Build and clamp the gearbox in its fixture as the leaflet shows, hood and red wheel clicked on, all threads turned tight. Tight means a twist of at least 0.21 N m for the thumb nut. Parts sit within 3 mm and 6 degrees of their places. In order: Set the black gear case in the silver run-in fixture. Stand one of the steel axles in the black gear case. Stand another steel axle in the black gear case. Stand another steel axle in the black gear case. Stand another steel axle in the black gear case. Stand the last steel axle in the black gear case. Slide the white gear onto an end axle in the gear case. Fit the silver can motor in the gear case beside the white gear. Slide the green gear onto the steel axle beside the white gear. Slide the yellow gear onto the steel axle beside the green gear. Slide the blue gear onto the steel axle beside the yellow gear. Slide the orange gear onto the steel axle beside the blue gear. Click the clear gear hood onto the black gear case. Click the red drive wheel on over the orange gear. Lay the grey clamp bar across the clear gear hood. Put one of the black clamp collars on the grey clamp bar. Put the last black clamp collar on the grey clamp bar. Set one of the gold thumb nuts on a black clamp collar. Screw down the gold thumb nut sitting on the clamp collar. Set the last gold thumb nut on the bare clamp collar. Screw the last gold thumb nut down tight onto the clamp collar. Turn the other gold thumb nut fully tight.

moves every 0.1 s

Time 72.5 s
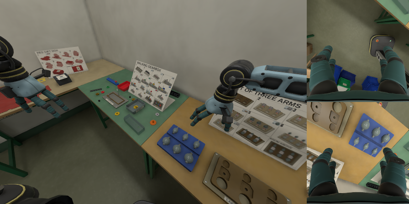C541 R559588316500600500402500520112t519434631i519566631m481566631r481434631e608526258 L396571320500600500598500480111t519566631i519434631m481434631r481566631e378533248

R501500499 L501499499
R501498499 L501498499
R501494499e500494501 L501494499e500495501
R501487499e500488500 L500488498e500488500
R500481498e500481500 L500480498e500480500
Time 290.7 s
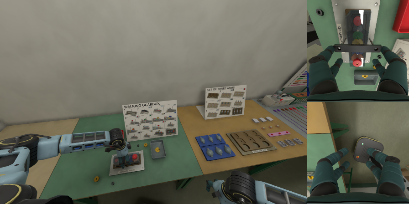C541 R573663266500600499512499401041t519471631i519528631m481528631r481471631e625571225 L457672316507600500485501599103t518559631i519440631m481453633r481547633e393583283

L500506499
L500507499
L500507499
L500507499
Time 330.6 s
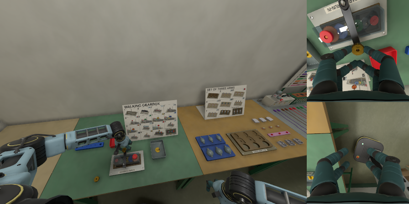C541 R573663266500600499512499401041t519471631i519528631m481528631r481471631e625571225 L452672330501600505403500524021t519518630i519481631m481494626r481504626e396587284

L510499493500571500500t499474488i500539477m500523485r500478485
L509499491500573500500t499475488i500538478m500522486r500479486e502492508
L507499490500573500500t500475489i500537479m500521487r500479487
L505499489500573500500t500476489i500536480r500480487
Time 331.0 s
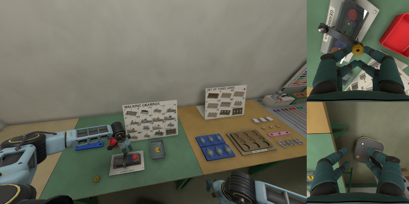C541 R573663266500600499512499401041t519471631i519528631m481528631r481471631e625571225 L455672328504600503450500586021t518519630i519481631m481494626r481504626e397584286

L502499488500573500500m500520488
L500499488500574500500
L498499488500574500500t500477490i500535481r500481488
L496499489500574500500
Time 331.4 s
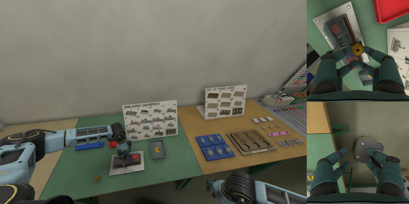C541 R572663266500600499512499401041t519471631i519528631m481528631r481471631e625571225 L456672324505600499530500596021t519519630i519481631m481494626r481504626e396582287

L494499490499573500500
L492499491500573500500m500519489
L490499493500573500500i500534481e499491504
L489499495500574500500
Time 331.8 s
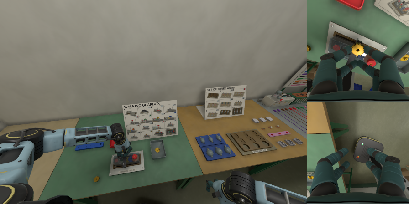C541 R573663266500600499512499401041t519471631i519528631m481528631r481471631e625571225 L453672322502600496590500543021t519519630i519481631m481494626r481504626e395580287

L489499498500574500500i500534482
L489499500500574500500
L489499502500574500500
L490499504500573500500
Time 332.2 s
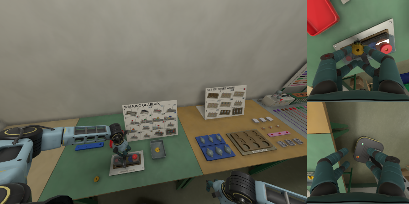C541 R573663266500600499512499401041t519471631i519528631m481528631r481471631e625571225 L450672321498600495593500463021t519519630i519481631m481494626r481504626e395578288

L491499506500573500500t500478491m500518489r500482489
L493499508500573500500
L495499509500574500500e504493507
L497500510500574500500
